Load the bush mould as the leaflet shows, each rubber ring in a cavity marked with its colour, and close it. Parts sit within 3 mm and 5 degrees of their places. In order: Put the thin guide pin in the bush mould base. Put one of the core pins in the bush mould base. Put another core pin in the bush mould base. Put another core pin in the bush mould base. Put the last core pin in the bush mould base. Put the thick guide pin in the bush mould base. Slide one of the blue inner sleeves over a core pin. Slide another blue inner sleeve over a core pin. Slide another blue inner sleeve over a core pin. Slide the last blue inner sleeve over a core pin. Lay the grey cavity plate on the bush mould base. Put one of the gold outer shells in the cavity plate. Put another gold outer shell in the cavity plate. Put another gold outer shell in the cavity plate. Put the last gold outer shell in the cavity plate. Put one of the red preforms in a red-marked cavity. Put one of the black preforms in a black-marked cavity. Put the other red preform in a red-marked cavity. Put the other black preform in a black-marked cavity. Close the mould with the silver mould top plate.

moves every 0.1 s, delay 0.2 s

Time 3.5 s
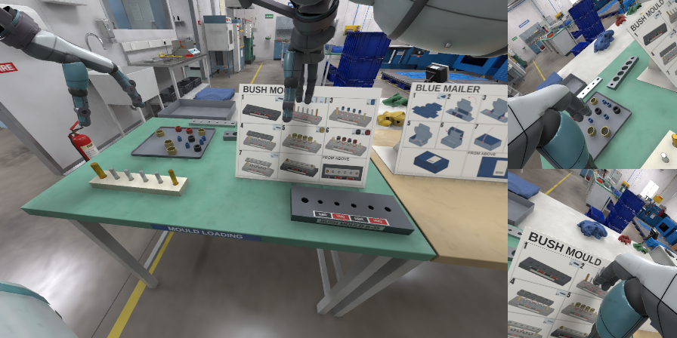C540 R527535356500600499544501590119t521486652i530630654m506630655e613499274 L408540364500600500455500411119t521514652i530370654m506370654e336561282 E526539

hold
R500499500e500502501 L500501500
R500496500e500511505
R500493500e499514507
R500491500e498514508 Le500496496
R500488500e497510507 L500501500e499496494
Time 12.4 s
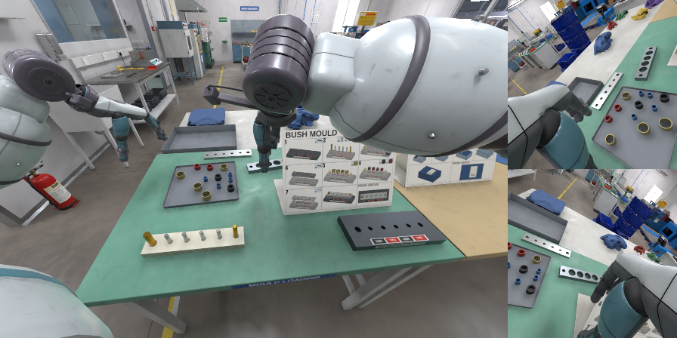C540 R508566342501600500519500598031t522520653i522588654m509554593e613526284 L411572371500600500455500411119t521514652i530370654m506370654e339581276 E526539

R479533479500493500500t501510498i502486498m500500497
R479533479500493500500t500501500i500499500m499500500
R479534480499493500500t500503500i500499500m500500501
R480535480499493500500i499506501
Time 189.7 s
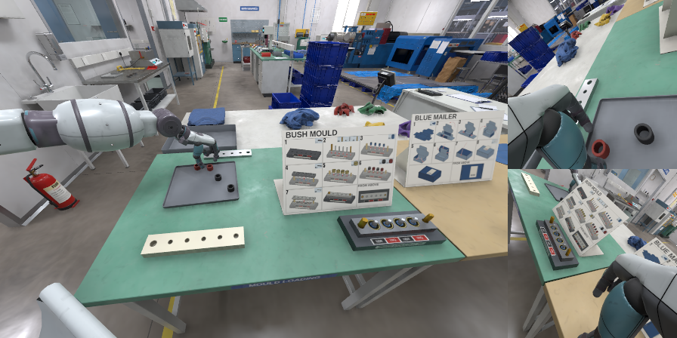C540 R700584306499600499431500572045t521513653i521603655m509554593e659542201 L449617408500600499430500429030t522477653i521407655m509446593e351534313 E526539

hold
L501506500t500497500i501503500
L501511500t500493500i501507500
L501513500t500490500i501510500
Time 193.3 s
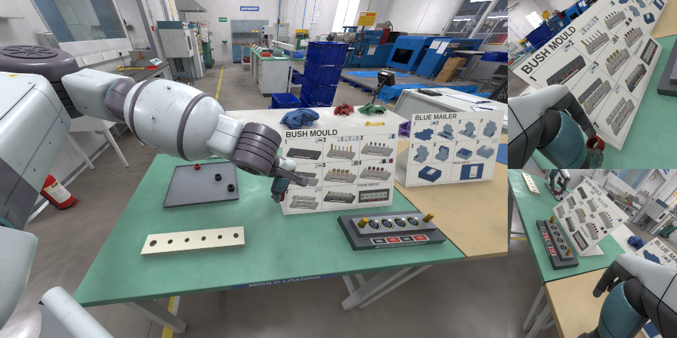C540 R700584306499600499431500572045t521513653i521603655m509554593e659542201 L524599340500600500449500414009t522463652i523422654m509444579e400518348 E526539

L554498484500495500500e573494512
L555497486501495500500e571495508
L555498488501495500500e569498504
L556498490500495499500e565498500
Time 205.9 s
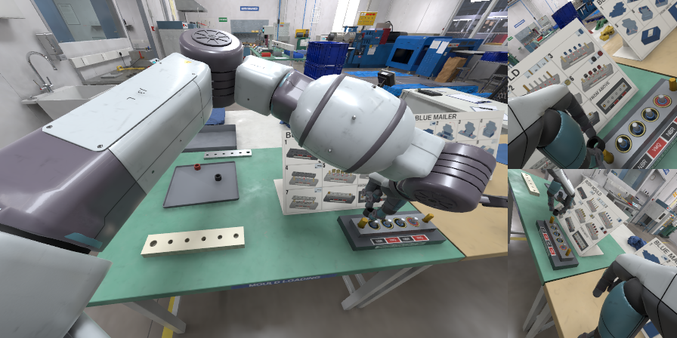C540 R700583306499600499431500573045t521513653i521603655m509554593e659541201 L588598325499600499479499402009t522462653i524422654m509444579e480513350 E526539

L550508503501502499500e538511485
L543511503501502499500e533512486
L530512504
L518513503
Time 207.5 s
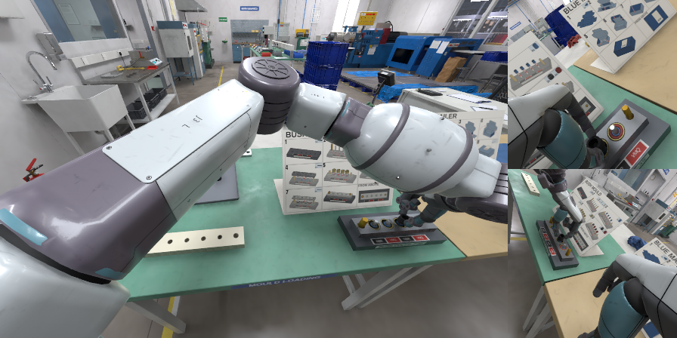C540 R700583306499600499431500572045t521513653i521603655m509554593e659542201 L617609326500600500478500402009t522462653i523422654m509444579e506524340 E526539

L500503499500480500500e513534494
L500502500500480500500e513533493
L500502500500480500500
L500502500500480500500
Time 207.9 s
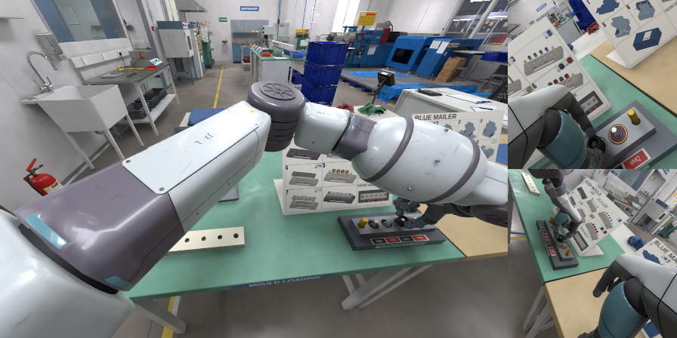C540 R700584306499600500431500573045t521513653i521603655m509554593e659542201 L617610326500600500499500400010t522463653i523421654m509444579e510534338 E526539

L500501499501480500500
L500503500501483501500
L501503500500489501500
L500503500500494500500
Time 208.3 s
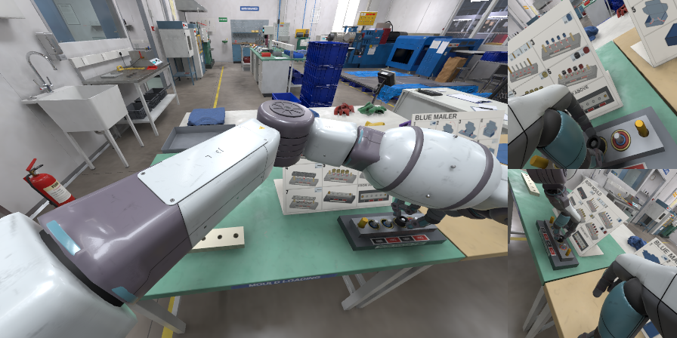C540 R700583306499600499431500572045t521513653i521603655m509554593e659542201 L617611325501600500530500405011t522464653i523421654m509444579e516542334 E526539

L500502500500498500500
hold
L500500500
hold
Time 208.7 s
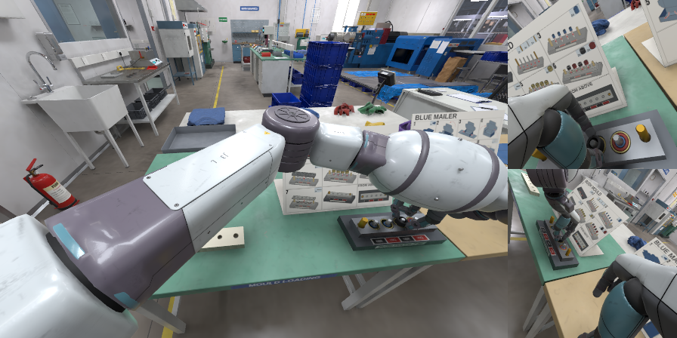C540 R700583306499600499431500572045t521513653i521603655m509554593e659542201 L617612326500600500537500407011t522464653i523421654m509444579e518544332 E526539

Lt501491497i501508498
L500501500t500497499i500503499
Lt500501500i500499500
L500501500
Li500499500
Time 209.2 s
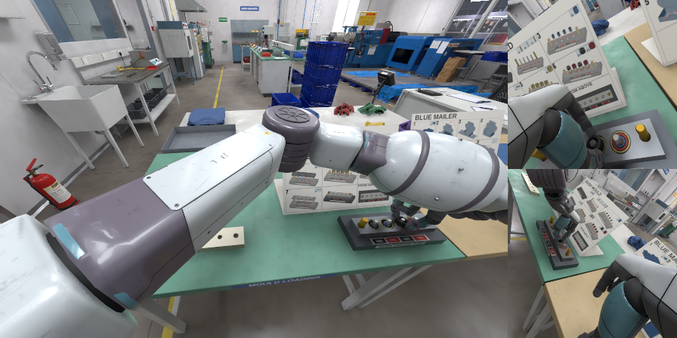C540 R700583306499600500431500572045t521513653i521603655m509554593e659542201 L617612326500600500537500407011t522464653i523421655m509444579e518544332 E526539

Lt500501500i500499500
L500500500t500503500i499497500
L500498500t500508500i499492500m500501504
L499493500t500511500i498487500m500501508
L492485500500502500500i499490500m500502509
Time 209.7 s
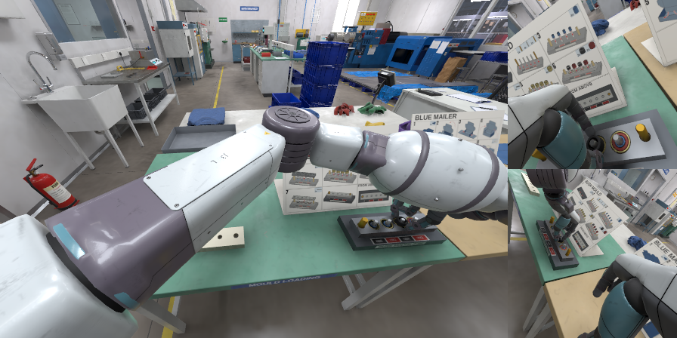C540 R700583306499600500431500572045t521513653i521603655m509554593e659542201 L617612326500600500537500407015t522467653i523418655m509444579e518544332 E526539

L483478499500505500500i500496500m499500508
L468477498500509500500t500501500m499500506e470481521
L456478498500512500500i500501500e460464525
L448482498500514500500m500500502e452449525
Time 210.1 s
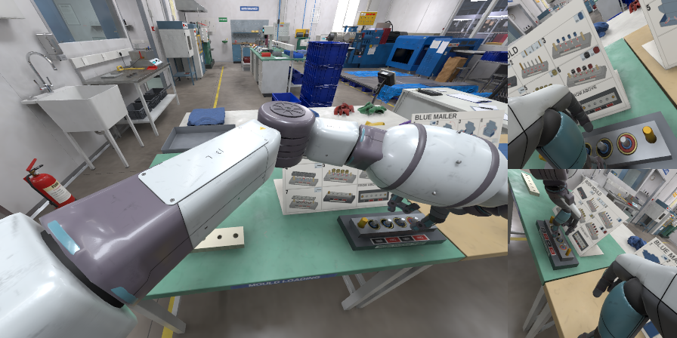C540 R700583306499600500431499573045t521513653i521603655m509554593e659542201 L614607325500600500534500406030t521477653i522406655m509446588e515541335 E526539

L444486499499515501500e446455524
L442490500499516501500e441470523
L442493502499516501500e438485522
L442494504499517501500e433487520
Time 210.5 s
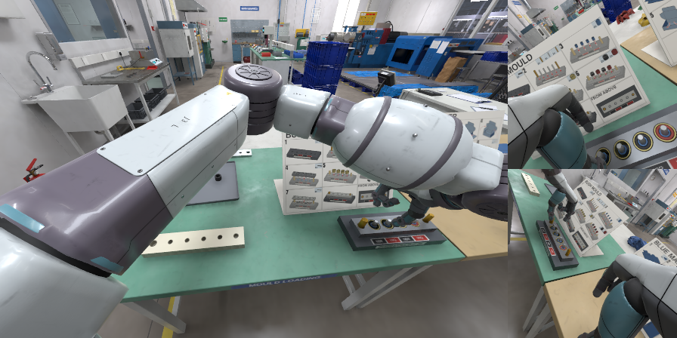C540 R700583306499600500431499572045t521513653i521603655m509554593e659542201 L595600325501600501516501401030t521477653i522407655m508446592e497525345 E526540

L442496505499517501500m500500501e430490517
L442496507499517501500e427492513
L443496508499517501500e424495509
L443498510499517501500
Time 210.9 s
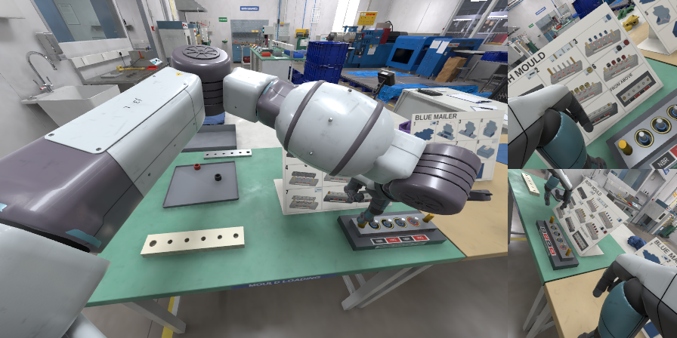C540 R700583306499600499431499572045t521513653i521603655m509554593e659542201 L571597326501600501492501400030t521477653i522407655m508446592e470519353 E526539

L443499512500518500500e415509501
L443500515500518500500e411511494
L444500517499517500500e409509487
L445500519499517501500e410507479
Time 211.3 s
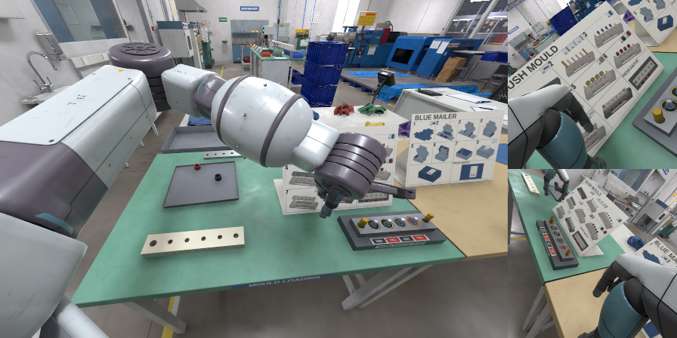C540 R700583306499600500431499572045t521513653i521603655m509554593e659542201 L549596330500600501468501405030t521477653i522407655m508446593e438519356 E526539

L446501520499517500500e411510472
L447503522500517500500e413512466
L448503525500516500500e418513461
L448504527500516500500e425513457
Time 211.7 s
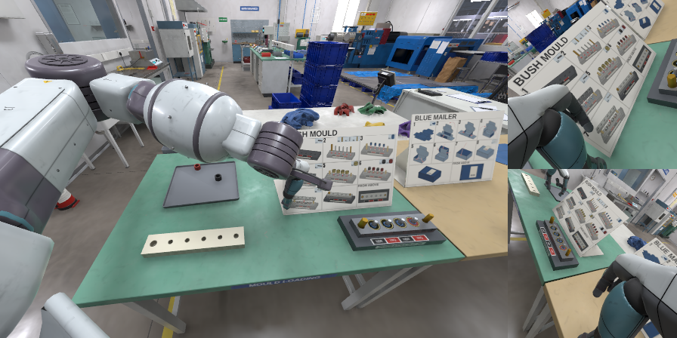C540 R700584306499600500431499572045t521513653i521603655m509554593e659542201 L527597338500600500446500416030t521477653i522407655m508446593e402524349 E526539

L449503529499516500500e433513455
L450504531500515500500e443513456
L452505532500514500500e453513459
L453506533500513500500e461512463
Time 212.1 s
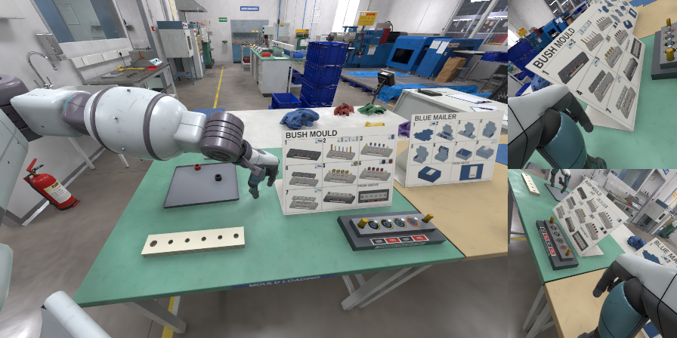C540 R700584306499600500431499572045t521513653i521603655m509554593e659542201 L508598347500600500430500428030t521477653i522407655m508446593e371529332 E526539

L454506535500513500500e469511467
L455507536500512500500e475510472
L455507536500512500500e482507478
L456508537500511500500
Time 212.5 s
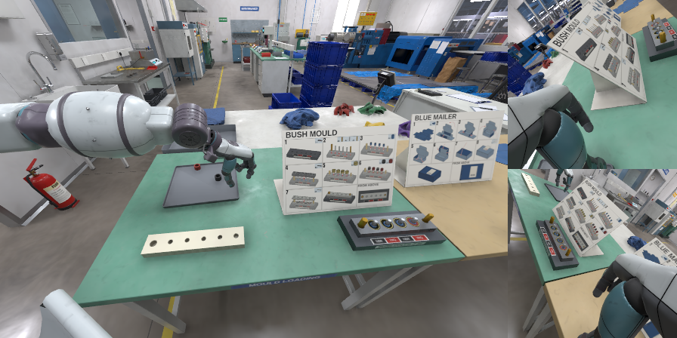C540 R700584306499600500431499572045t521513653i521603655m509554593e659542201 L487600362500600500416500445030t521477653i522407655m508446593e355533317 E526539

L457508538500510501500
L458509538500509501500
L458510538500508501500
L457511538500507500500
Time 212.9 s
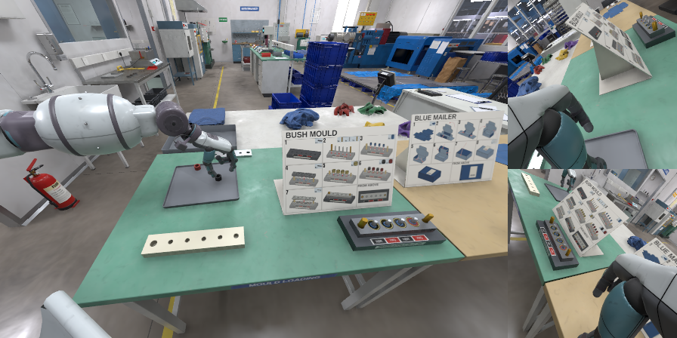C540 R700584306499600500431499572045t521513653i521603655m509554593e659542201 L469603377501600500409500459030t521477653i522407655m508446593e348536310 E526539

L458511538500506500500
L459512538501505501500
L460514537501504501500e505499508
L463515534501503501500e506498509
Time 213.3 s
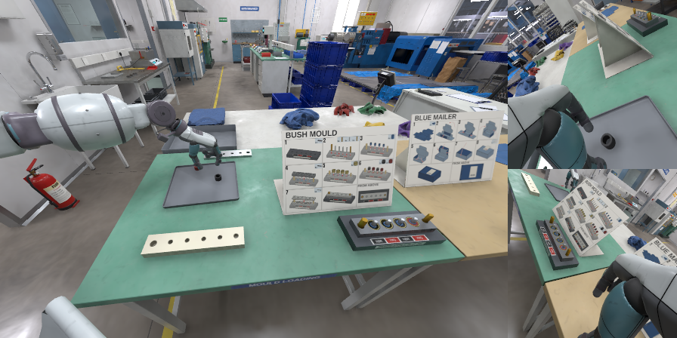C540 R700584306499600500431500573045t521513653i521603655m509554593e659542201 L452607393501600499405501468030t521477653i522407655m508446593e348538309 E526539

L468515529500502500500e506499508
L478515520500502501500
L487514512
L494509506
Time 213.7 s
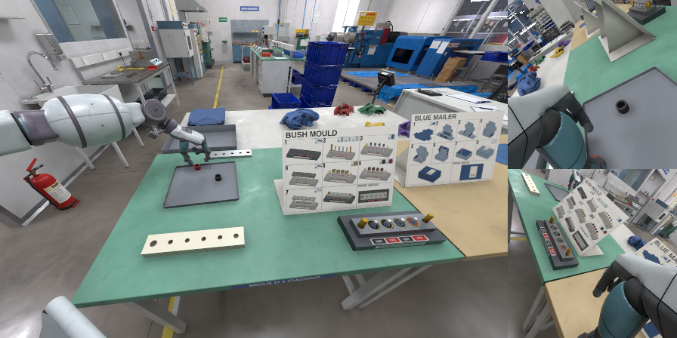C540 R700584306499600499431500573045t521513653i521603655m509554593e659542201 L438613406501600499404501473030t521477653i522407655m508446593e350537312 E526539

hold
hold
hold
hold
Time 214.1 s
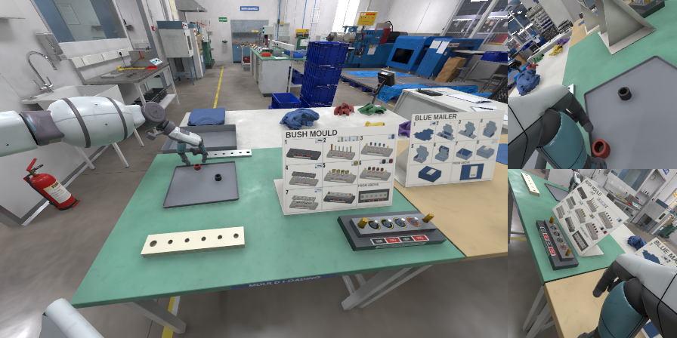C540 R700584306499600499431500572045t521513653i521603655m509554593e659542201 L434617410500600499404500474030t521477653i522407655m508446593e351538313 E526539

L501506500t500496500i500503500
L501511499t500492500i501507500
L501514499t500489500i501510500
L500512500t500489500i501511500
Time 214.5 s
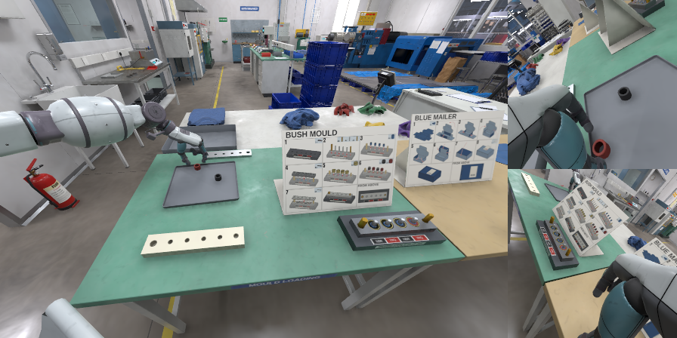C540 R700584306499600500431500572045t521513653i521603655m509554593e659542201 L434617410500600500404500474029t522476653i522408655m508446593e351538313 E526539

Lt500499500i500501500
L500502500t500496499i500505499m500500499
Lt500492498i501508498m500500496
Lt501488497i502512497
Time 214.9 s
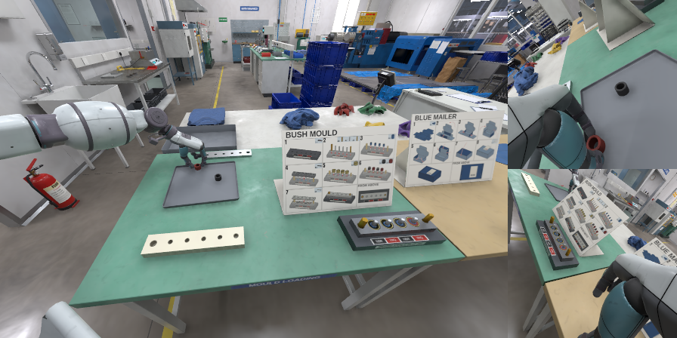C540 R700584306499600499431500572045t521513653i521603655m509554593e659542201 L434622410500600499404500474013t522465654i523417655m508446593e352539314 E526539

Lm500500496
Lm500500496
L500496500t501490498m500500496
L501492499i501509498m500500496
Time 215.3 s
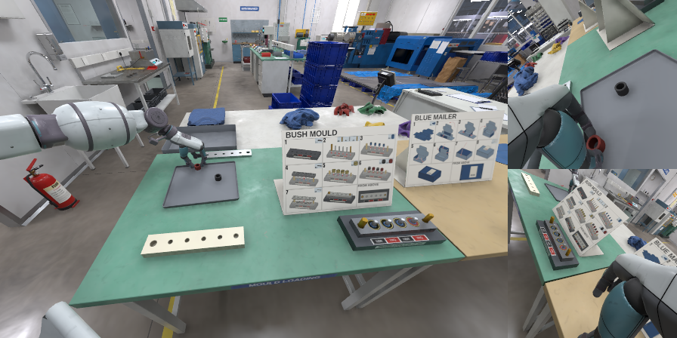C540 R700584306499600500431500572045t521513653i521603655m509554593e659542201 L434622410500600500404500474010t521463653i524420654m508446589e352539314 E526539

L509488493500499500500m500500496
L519486485500498500500
L531485476500496500500i501510498m500500496
L537485470500495500500
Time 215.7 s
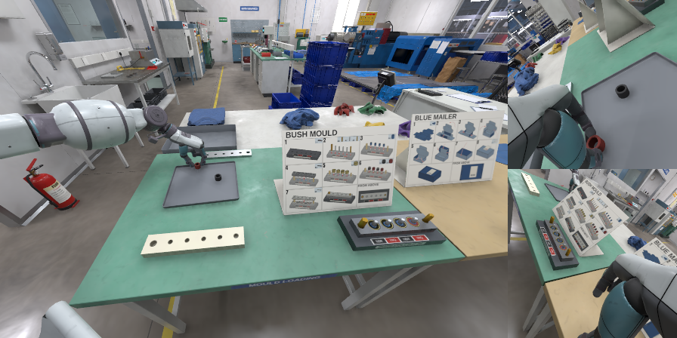C540 R700584306499600499431500572045t521513653i521603655m509554593e659542201 L435619409500600499404500473009t521462653i524421654m509446584e351538313 E526539

L541487466500494500500
L542488465500494499500t502490498m500498498e496496496
L543488464500493499500e498495498
L543488464500492499500e500496500
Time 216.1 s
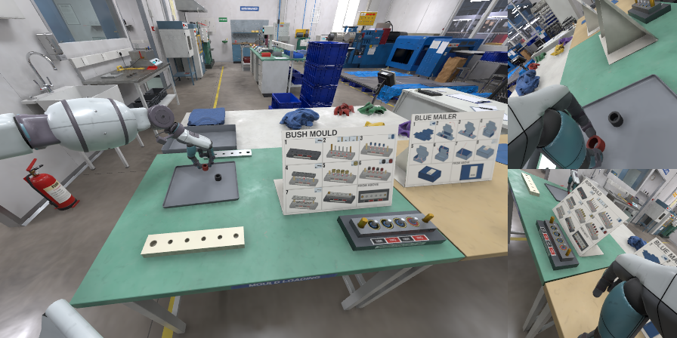C540 R700584306499600500431499572045t521513653i521603655m509554593e659542201 L449613398499600500406499467008t521462653i523421654m509446580e349538310 E526539

L543490463500491500500e502497504
L543489464500491499500
L543490464500490499500
L543491464499490499500
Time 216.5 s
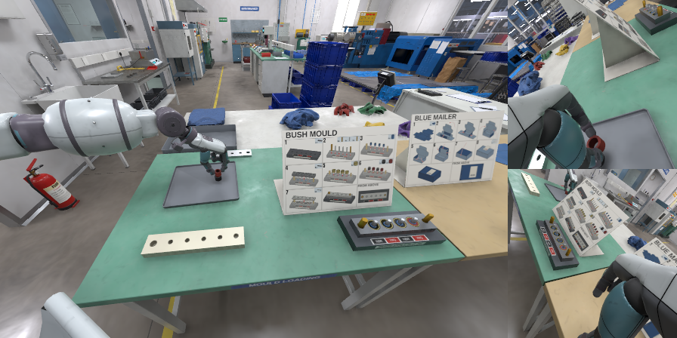C540 R700584306499600499431500572045t521513653i521603655m509554593e659542201 L466609383499600500410500457009t521462653i523421654m509444578e349536311 E526539

L543491464499489499500
L544491465500489500500e521490525
L545492465500488500500e528488529
L546491467500488500500e534486535
